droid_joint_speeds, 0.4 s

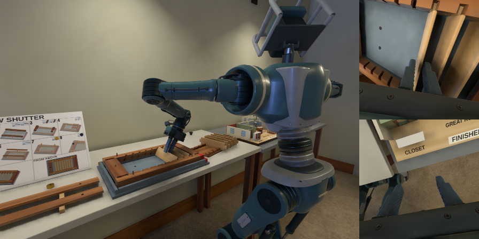R joints 75 89 -76 126 -91 89 32, 329 -373 162, 0 0 -100, 10 -100 0, 63. L joints 92 60 -119 115 -113 93 -112, 369 372 63, -7 49 -87, 13 -86 -49, 16. Torso joints 421. Base. Camera -391 695 388, 87 -45 -19, -46 -89 0

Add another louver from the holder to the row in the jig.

[0.01, 0.00, 0.01, 0.00, 0.01, 0.01, 0.00, 0.43, 0.13, -0.25, 0.23, 0.07, 0.39, 0.16, 0.22, 0.86, -0.004, 0.000, 0.000, 0.000]
